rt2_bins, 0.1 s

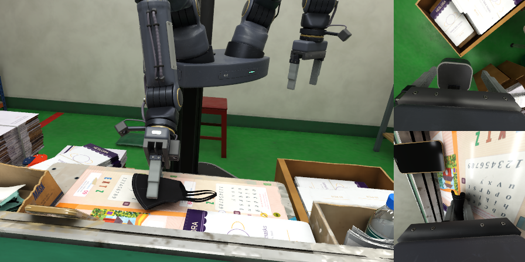R 480 -573 723, 58 -51 -64, -48 43 -77, 16. L 445 -30 877, 0 0 -100, 0 -100 0, 110. Camera 893 -838 1062, -69 61 -38, 65 76 6

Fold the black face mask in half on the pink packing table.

0 130 127 131 128 128 128 150 128 128 128 128 128 128 0
